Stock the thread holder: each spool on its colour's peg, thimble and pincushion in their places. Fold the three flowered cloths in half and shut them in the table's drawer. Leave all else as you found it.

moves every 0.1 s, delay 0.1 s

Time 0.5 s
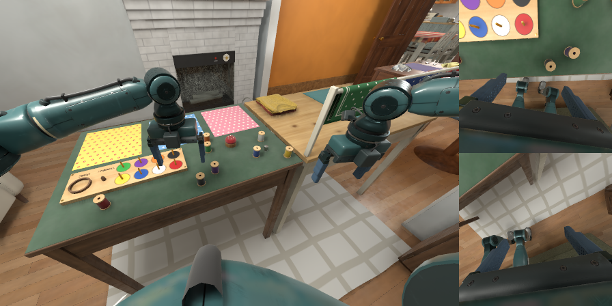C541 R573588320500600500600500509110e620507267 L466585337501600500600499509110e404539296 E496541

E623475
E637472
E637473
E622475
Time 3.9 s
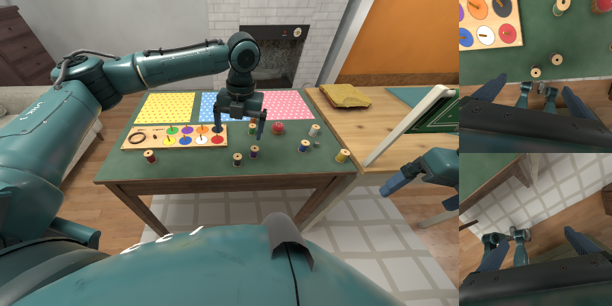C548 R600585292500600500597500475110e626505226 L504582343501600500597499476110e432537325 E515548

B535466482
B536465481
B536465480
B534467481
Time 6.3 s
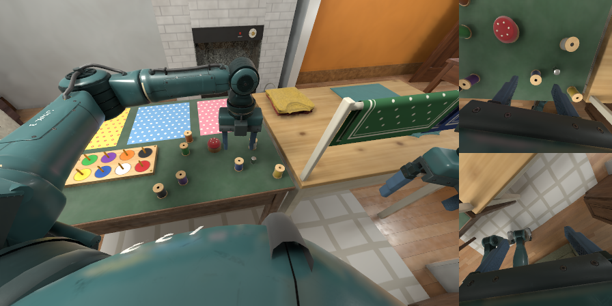C548 R600585292500600500597500475110e626505226 L505594339500600500600500504063e431542325 E515548

L501515494500490500500
L501511496500493500500
L500507497500495500500
hold
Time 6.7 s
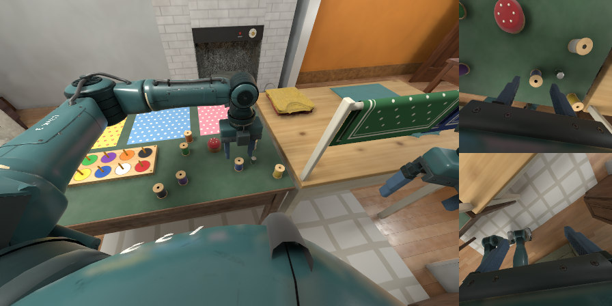C548 R600585292500600500597500475110e626505226 L505599337500600500599500517060e431546325 E515548

hold
hold
L501502500499500500496
L501505500
L501510500
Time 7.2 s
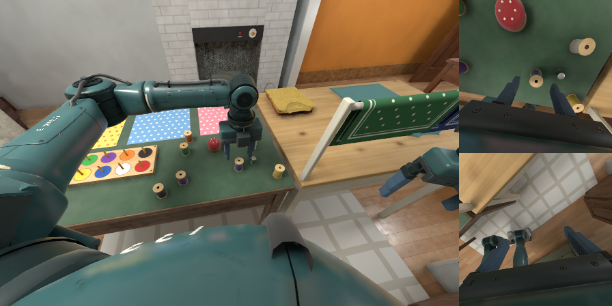C548 R600585292500600500597500475110e626505226 L505600336500600500598500519060e431546325 E515548

L501514499500500501496
L501517499
L501519499500500500496e500506499
L501518500e500506499
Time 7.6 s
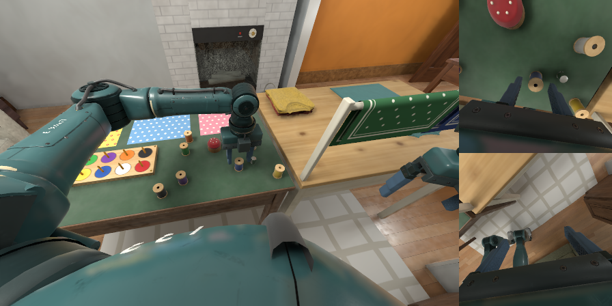C548 R600585292500600500597500475110e626505226 L505606336499600499598501519052e432549324 E515548

L501515500e501507499
L500511500e499505499
L500506500e501501500
L500503500
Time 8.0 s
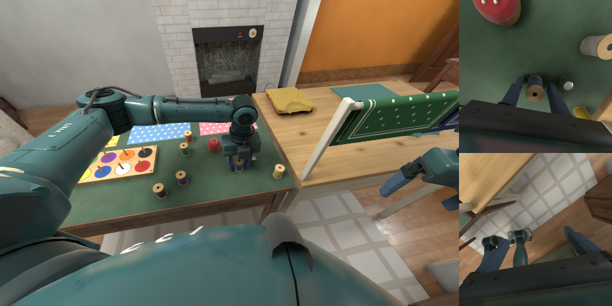C548 R600585292500600500597500475110e626505226 L506613336499600499598501519048e432552324 E515548

L500501500500500500497
hold
L500500500500500500496
L500499500500500500496
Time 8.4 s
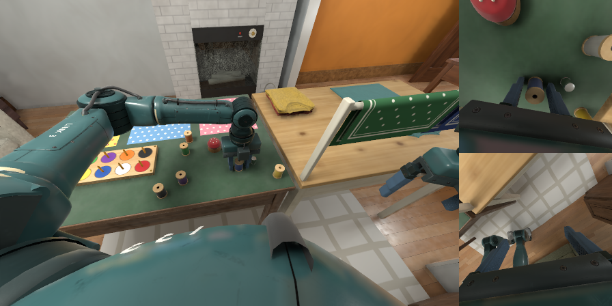C548 R600585292500600500597500475110e626505226 L506613336499600499598501519045e432552324 E515548

L500499500500500500496
L500500500500500500496
L500500500500500500496
L500500500500500500496
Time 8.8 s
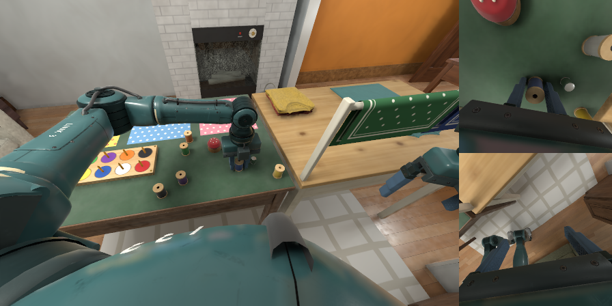C548 R600585292500600500597500475110e626505226 L506613336499600499598501519037e432552324 E515548

L500500500500500500496
L500500500500500500496
L500500500500500500496
L500500500500500500496
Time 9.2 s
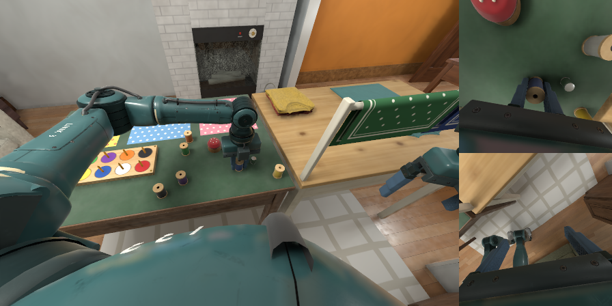C548 R600585292500600500597500475110e626505226 L506613336499600499598501519029e432552324 E515548

hold
L500500500500500500496
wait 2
L500495500
L499488500
L497479501
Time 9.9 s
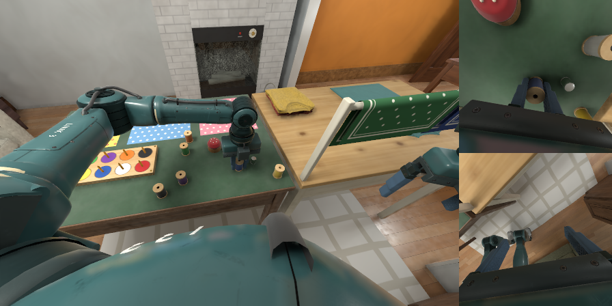C548 R600585292500600500597500475110e626505226 L506613336499600499598501519029e432551324 E515548

L492472501
L484469501500500500500
L475471502
L467477501
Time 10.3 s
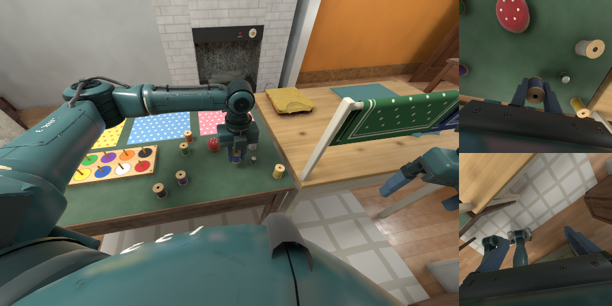C548 R600585292500600500597500475110e626505226 L502601336500600500598500519029e428546324 E515548

L460485499500500500500
L456492498
L454497497e458494481
L453499497
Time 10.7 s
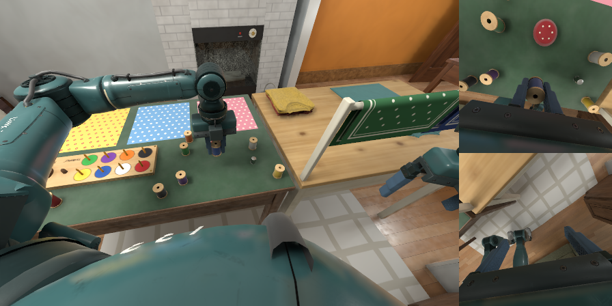C548 R600585292500600500597500475110e626505226 L485594336500600500598500519029e412543319 E515548

L453499497
L453500496
L453499496
L453499496
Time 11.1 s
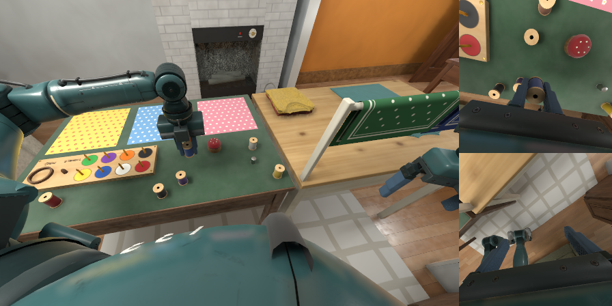C548 R600585292500600500597500475110e626505226 L464594334500600500598500519029e394542307 E515548

L453499496
L453500496
L453500497499500500500
L454499497
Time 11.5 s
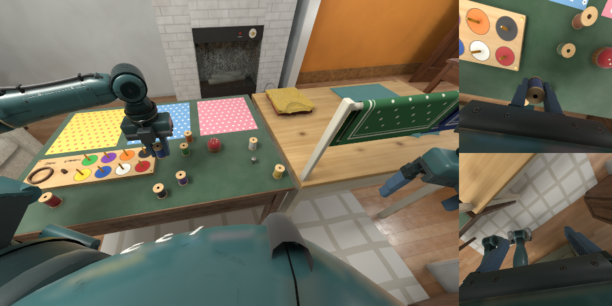C548 R600585292500600500597500475110e626505226 L443593332500600500598500519029e380540291 E515548

L453499497
L453500496
L454500497
L454499497
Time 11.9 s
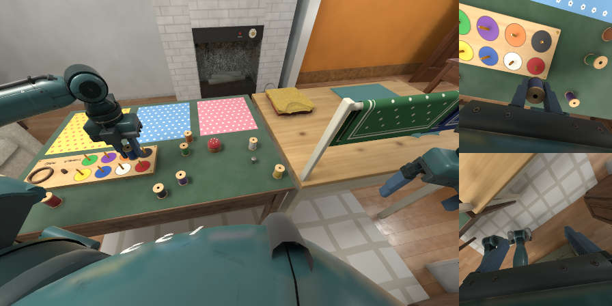C548 R600585292500600500597500475110e626505226 L422593330500600500598500519029e372538275 E515548

L454499497
L458499497e493498474
L465499497e495501480
L475500498
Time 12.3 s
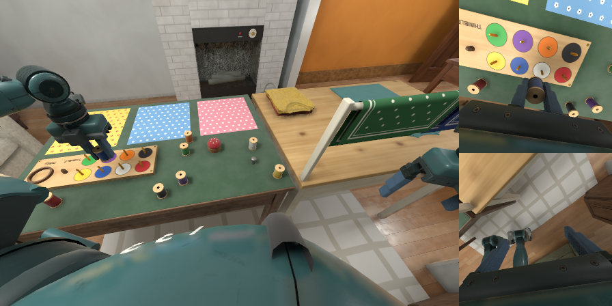C548 R600585292500600500597500475110e626505226 L403592329500600500598500519029e368536262 E515548

L485500499
L492500500
L498500500
hold
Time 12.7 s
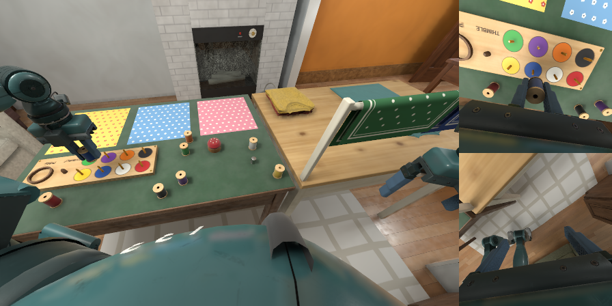C548 R600585292500600500597500475110e626505226 L394592328500600500598500519029e368536258 E515548

hold
L500502500
L499505500
L498510501
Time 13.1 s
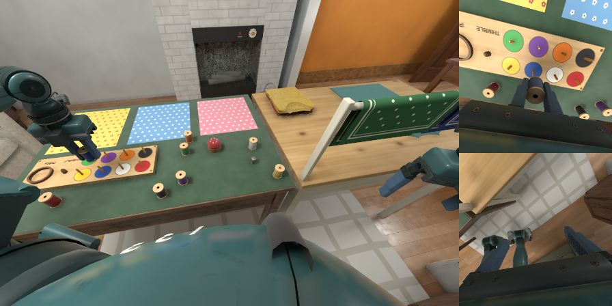C548 R600585292500600500597500475110e626505226 L395593328500600500598501519029e368536258 E515548

L498513501
L498514501
L497514501
L497511501
